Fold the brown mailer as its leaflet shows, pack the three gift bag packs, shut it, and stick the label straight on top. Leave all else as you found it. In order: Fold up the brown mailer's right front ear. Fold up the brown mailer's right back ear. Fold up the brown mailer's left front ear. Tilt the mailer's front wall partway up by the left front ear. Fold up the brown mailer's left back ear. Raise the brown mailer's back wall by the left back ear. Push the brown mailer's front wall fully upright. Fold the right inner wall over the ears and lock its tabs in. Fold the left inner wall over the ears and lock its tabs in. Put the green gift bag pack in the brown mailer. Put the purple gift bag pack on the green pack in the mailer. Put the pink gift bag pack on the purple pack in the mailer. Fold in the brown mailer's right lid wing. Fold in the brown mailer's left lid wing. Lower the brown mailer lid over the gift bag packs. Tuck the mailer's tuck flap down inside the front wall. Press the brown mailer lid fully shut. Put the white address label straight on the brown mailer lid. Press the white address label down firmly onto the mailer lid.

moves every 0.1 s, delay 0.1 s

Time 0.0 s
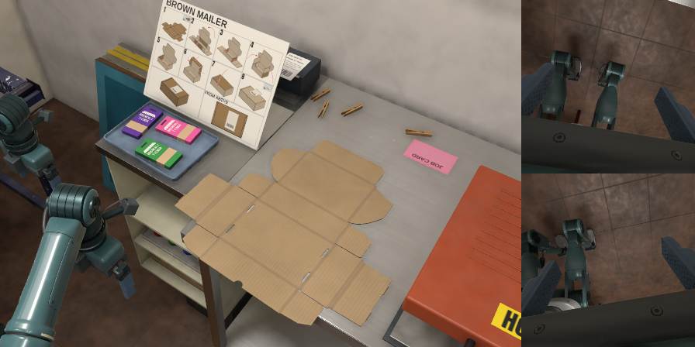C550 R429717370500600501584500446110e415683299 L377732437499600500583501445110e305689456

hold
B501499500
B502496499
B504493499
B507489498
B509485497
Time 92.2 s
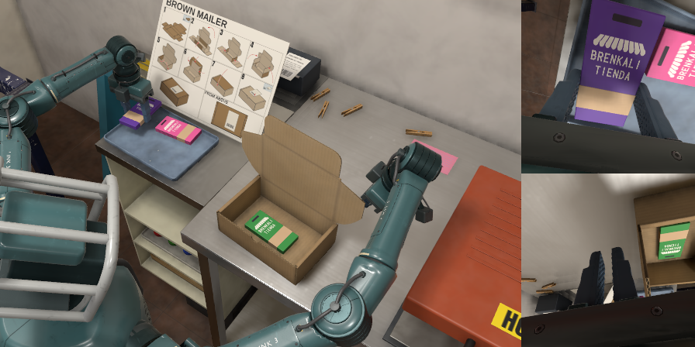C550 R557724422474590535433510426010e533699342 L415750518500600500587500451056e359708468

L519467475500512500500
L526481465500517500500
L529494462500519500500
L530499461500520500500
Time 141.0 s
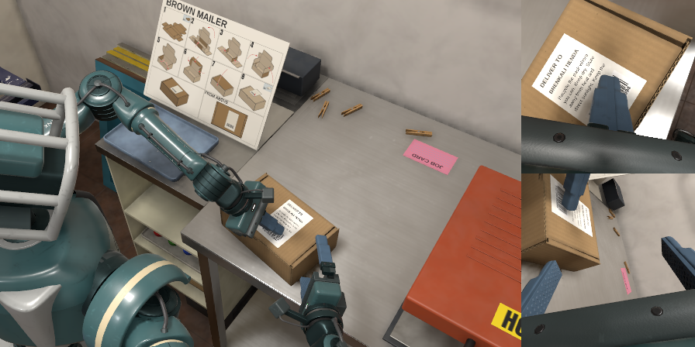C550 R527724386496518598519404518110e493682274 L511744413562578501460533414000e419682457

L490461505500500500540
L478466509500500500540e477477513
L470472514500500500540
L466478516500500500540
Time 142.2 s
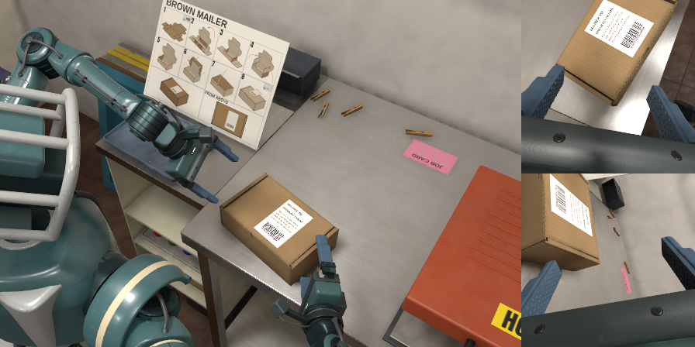C550 R527724386496518598519404518110e492682274 L482716427562579501460533414095e388666472

hold
hold
L500500500
hold
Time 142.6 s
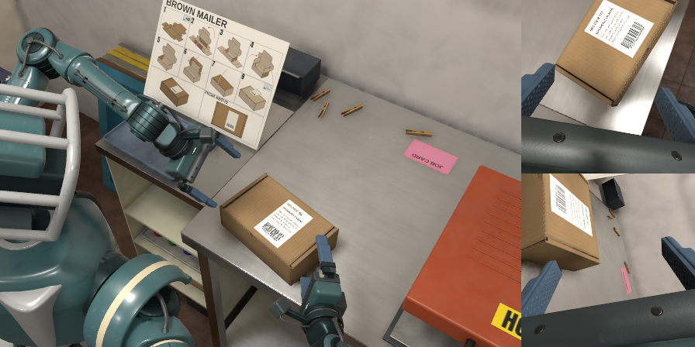C550 R527724386496518598519404518110e492682274 L482716427562579501460533414110e388666472

hold
hold
hold
hold
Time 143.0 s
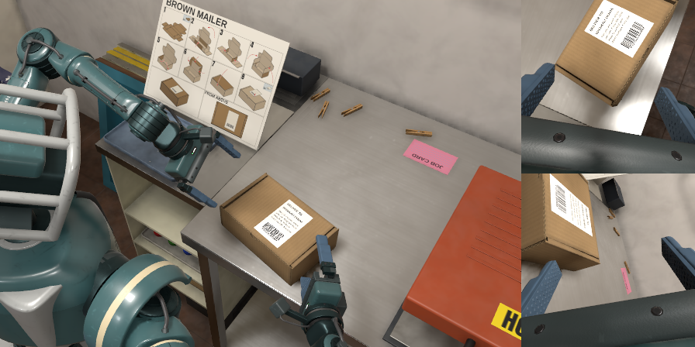C550 R527724386496518598519404518110e492682274 L482716427562579501460533414110e388666472

hold
hold
hold
hold
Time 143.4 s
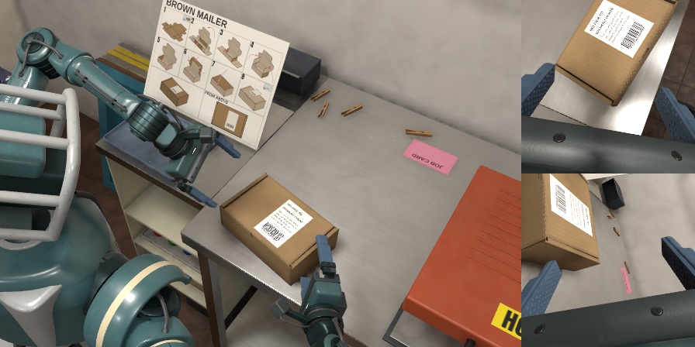C550 R527724386496518598519404518110e492682274 L482716427562579501460533414110e388666472

done
